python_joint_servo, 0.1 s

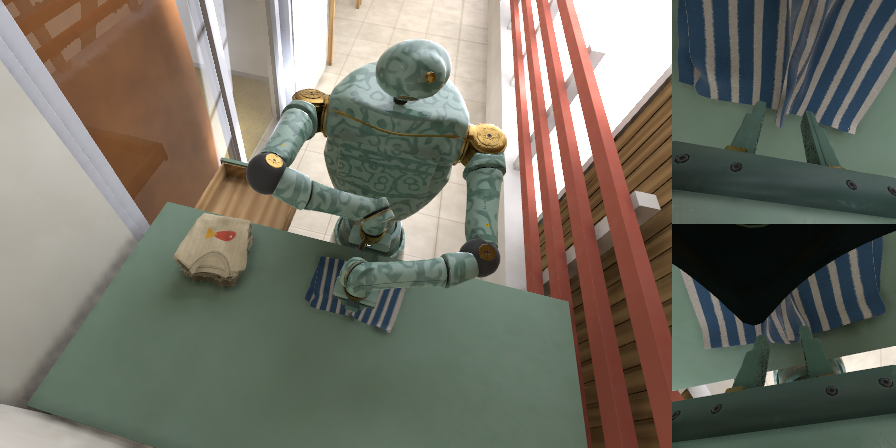R joints 112 6 -114 118 106 -79 136, 352 10 889, 11 0 -99, -3 -100 -1, 35. L joints 86 10 -87 81 -133 110 34, 482 6 870, -11 -1 -99, 2 100 -1, 41. Torso joints 286. Base. Camera 886 12 1811, -57 -11 -82, -25 97 5
right.servo_j([1.951, 0.099, -1.985, 2.059, 1.855, -1.375, 2.379])
right.gripper.move(0.035)
left.servo_j([1.498, 0.183, -1.521, 1.422, -2.316, 1.912, 0.593])
left.gripper.move(0.041)
torso.move(0.286)
base.move(0.000, 0.000, 0.000)

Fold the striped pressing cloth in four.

right.servo_j([1.966, 0.098, -1.974, 2.059, 1.878, -1.380, 2.376])
right.gripper.move(0.042)
left.servo_j([1.521, 0.188, -1.516, 1.431, -2.304, 1.929, 0.589])
left.gripper.move(0.042)
